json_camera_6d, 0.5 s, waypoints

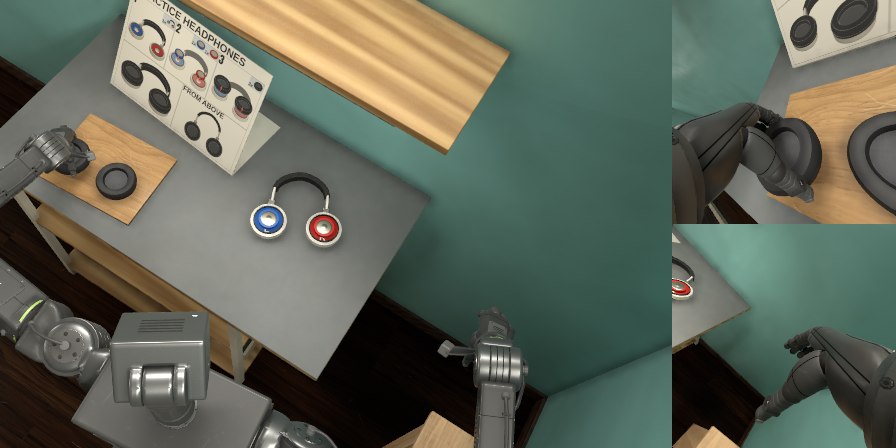R 257 210 1211, -12 41 90, 41 -81 42, 81, tips 13 -10 103, 18 89 104, 3 90 105, -11 90 102, -24 88 86. L -630 -166 1566, -12 41 90, 20 90 -39, 81, tips 13 13 102, 19 -91 104, 4 -91 104, -10 -88 102, -24 -85 87. Base. Camera 2341, 11 -41 -91
{"right": {"position": [0.257, 0.210, 1.211], "rotation": [-0.903, -0.423, 0.076, 0.414, -0.808, 0.420], "gripper": 0.081, "thumb": [0.013, -0.010, 0.103], "index": [0.018, 0.089, 0.104], "middle": [0.003, 0.090, 0.105], "ring": [-0.011, 0.090, 0.102], "little": [-0.024, 0.088, 0.086]}, "left": {"position": [-0.630, -0.166, 1.566], "rotation": [0.972, -0.139, 0.188, 0.203, 0.900, -0.385], "gripper": 0.081, "thumb": [0.013, 0.013, 0.102], "index": [0.019, -0.091, 0.104], "middle": [0.004, -0.091, 0.104], "ring": [-0.010, -0.088, 0.102], "little": [-0.024, -0.085, 0.087]}, "base": [0.000, 0.000, 0.000]}

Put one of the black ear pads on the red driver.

{"right": {"position": [0.258, 0.210, 1.211], "rotation": [-0.903, -0.424, 0.075, 0.414, -0.807, 0.420], "gripper": 0.081, "thumb": [0.013, -0.010, 0.103], "index": [0.018, 0.089, 0.104], "middle": [0.003, 0.090, 0.105], "ring": [-0.011, 0.090, 0.102], "little": [-0.024, 0.088, 0.086]}, "left": {"position": [-0.532, -0.153, 1.537], "rotation": [0.975, -0.124, 0.183, 0.188, 0.903, -0.387], "gripper": 0.076, "thumb": [0.012, -0.008, 0.107], "index": [0.017, -0.081, 0.107], "middle": [0.003, -0.086, 0.105], "ring": [-0.010, -0.084, 0.103], "little": [-0.024, -0.085, 0.087]}, "base": [0.000, 0.000, 0.000]}
